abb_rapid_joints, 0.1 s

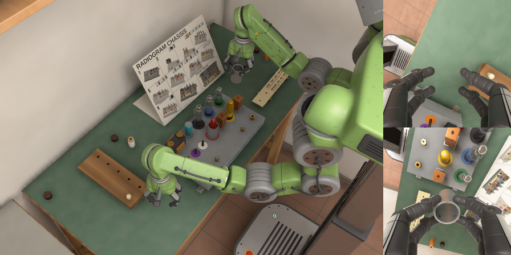R joints -3 -10 78 51 105 165 87, 508 -175 242, 1 0 -100, 94 35 1, 18, tips 20 -16 145, 18 17 145, -18 18 145, -18 -19 145. L joints 30 -17 64 64 123 144 -59, 424 396 145, -1 0 -100, 88 48 -1, 42, tips 18 29 147, 18 -29 147, -18 -29 146, -18 28 147. Torso joints 826. Base. Camera 11 806 1341, 35 -47 -81, -80 -60 1
T_ROB_R: MoveAbsJ [-2.9,-10.4,78.2,51.4,105.0,164.8,87.1], vmax, fine, tool0;
T_ROB_R: g_MoveTo 17.5;
T_ROB_R: Set_thumb [19.7,-16.2,144.6];
T_ROB_R: Set_index [18.4,17.3,145.0];
T_ROB_R: Set_middle [-18.4,18.3,144.9];
T_ROB_R: Set_ring [-18.4,-18.7,145.3];
T_ROB_L: MoveAbsJ [30.0,-17.0,64.1,63.6,122.8,144.1,-58.5], vmax, fine, tool0;
T_ROB_L: g_MoveTo 41.7;
T_ROB_L: Set_thumb [18.1,28.8,147.0];
T_ROB_L: Set_index [18.4,-29.0,146.8];
T_ROB_L: Set_middle [-18.4,-28.7,146.5];
T_ROB_L: Set_ring [-18.4,28.4,146.5];
Set_torso [826.3];
Set_base [0.0,0.0,0.0];

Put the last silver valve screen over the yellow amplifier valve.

T_ROB_R: MoveAbsJ [-9.6,-15.4,85.7,48.7,104.7,165.5,93.9], vmax, fine, tool0;
T_ROB_R: g_MoveTo 2.1;
T_ROB_R: Set_thumb [17.9,3.7,134.8];
T_ROB_R: Set_index [21.4,-13.7,129.0];
T_ROB_R: Set_middle [-15.4,-13.7,127.9];
T_ROB_R: Set_ring [-15.4,15.3,126.3];
T_ROB_L: MoveAbsJ [30.0,-17.0,64.0,63.6,122.9,144.1,-58.5], vmax, fine, tool0;
T_ROB_L: g_MoveTo 42.0;
T_ROB_L: Set_thumb [18.1,29.7,147.0];
T_ROB_L: Set_index [18.4,-28.9,146.9];
T_ROB_L: Set_middle [-18.4,-28.4,146.6];
T_ROB_L: Set_ring [-18.4,28.7,146.6];
Set_base [-0.1,0.0,0.0];
